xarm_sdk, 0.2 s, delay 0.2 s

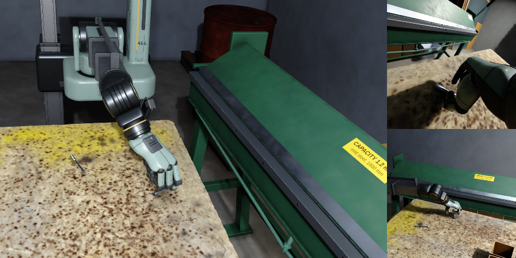R 847 79 916, 2 10 -99, 85 52 7, 10, tips 17 29 106, 18 65 108, 6 44 74, -10 40 66. Camera 1639 -140 1544, -82 29 -49, 27 96 10
arm.set_servo_cartesian([847.3, 78.7, 915.8, 175.9, -4.3, 121.9])
arm.set_gripper_position(89)
arm.move_thumb(17.3, 29.0, 106.4)
arm.move_index(17.8, 64.5, 107.9)
arm.move_middle(6.1, 43.6, 74.1)
arm.move_ring(-10.1, 39.9, 65.9)

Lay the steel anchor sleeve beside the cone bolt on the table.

arm.set_servo_cartesian([842.7, 80.0, 898.8, 175.9, -4.3, 121.9])
arm.set_gripper_position(88)
arm.move_thumb(17.3, 29.0, 106.7)
arm.move_index(17.7, 64.7, 108.0)
arm.move_ring(-10.1, 39.9, 66.0)
